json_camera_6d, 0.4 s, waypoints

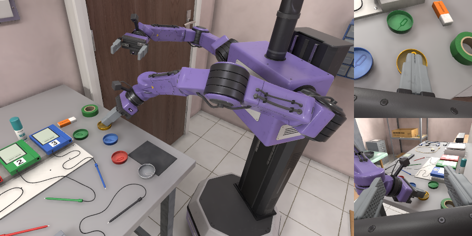R -190 -247 861, -19 63 -75, -97 -24 5, 94. L -255 11 829, -77 62 15, -31 -58 75, 0. Camera 534, 5 -80 -59
{"right": {"position": [-0.190, -0.247, 0.861], "rotation": [0.149, -0.739, -0.657, -0.971, -0.236, 0.046], "gripper": 0.094}, "left": {"position": [-0.255, 0.011, 0.829], "rotation": [-0.553, -0.535, -0.639, -0.313, -0.578, 0.754], "gripper": 0.000}}

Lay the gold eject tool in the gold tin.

{"right": {"position": [-0.190, -0.247, 0.861], "rotation": [0.149, -0.740, -0.656, -0.971, -0.237, 0.046], "gripper": 0.094}, "left": {"position": [-0.255, 0.013, 0.829], "rotation": [-0.552, -0.535, -0.639, -0.312, -0.578, 0.754], "gripper": 0.015}}
